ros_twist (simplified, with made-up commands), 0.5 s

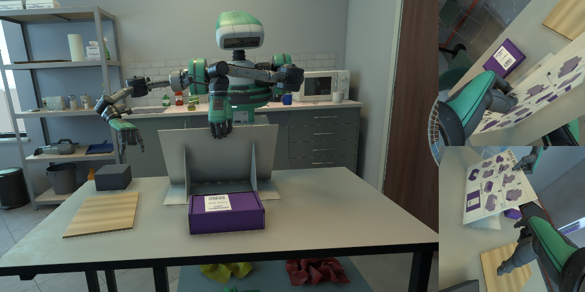R 465 -417 174, 21 11 -97, 45 87 20, 72, tips 15 -12 123, 15 105 123, 7 44 74, -10 41 66, -22 39 59. L 510 -84 239, -50 -1 -87, -87 -1 50, 0, tips 15 -39 124, 21 -51 126, 5 -51 125, -13 -49 121, -27 -49 109. Base. Camera 1497 8 456, -96 -8 -25, -7 100 -5

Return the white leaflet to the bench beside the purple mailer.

right_twist: {linear: {x: 0.000, y: 0.000, z: 0.000}, angular: {x: 0.00, y: 0.00, z: 0.00}}
right_gripper: {position: 0.072}
right_thumb: {thumb_x: 0.000, thumb_y: 0.000, thumb_z: 0.000}
right_index: {index_x: 0.000, index_y: 0.000, index_z: 0.000}
right_middle: {middle_x: 0.000, middle_y: 0.000, middle_z: 0.000}
right_ring: {ring_x: 0.000, ring_y: 0.000, ring_z: 0.000}
right_little: {little_x: 0.000, little_y: 0.000, little_z: 0.000}
left_twist: {linear: {x: 0.006, y: 0.001, z: -0.004}, angular: {x: 0.00, y: 0.00, z: 0.00}}
left_gripper: {position: 0.000}
left_thumb: {thumb_x: -0.008, thumb_y: 0.074, thumb_z: 0.037}
left_index: {index_x: 0.007, index_y: -0.048, index_z: 0.024}
left_middle: {middle_x: 0.000, middle_y: -0.011, middle_z: 0.003}
left_ring: {ring_x: -0.003, ring_y: -0.014, ring_z: 0.005}
left_little: {little_x: 0.000, little_y: -0.003, little_z: 0.000}
cmd_vel: {linear: {x: 0.000, y: 0.000}, angular: {z: 0.000}}
